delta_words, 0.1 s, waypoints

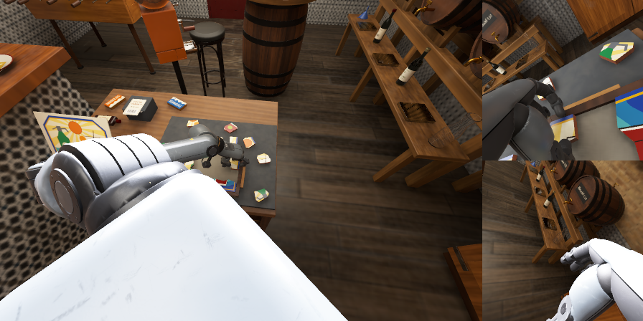R 532 167 107, 0 100 0, 73 0 68, 96, tips 17 -13 122, 29 106 123, 6 107 125, -18 107 121. L -26 660 399, 2 100 1, -98 2 -17, 19, tips 17 -22 108, 26 -69 109, 6 -45 63, -14 -43 56. Base. Head 47 57. Camera 1512, 0 84 54, 100 0 0

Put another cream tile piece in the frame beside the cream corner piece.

R right 0 L right 0 tipaway 0 open 2t500501500i500498500m500500502r500500502 B500500500 E496499
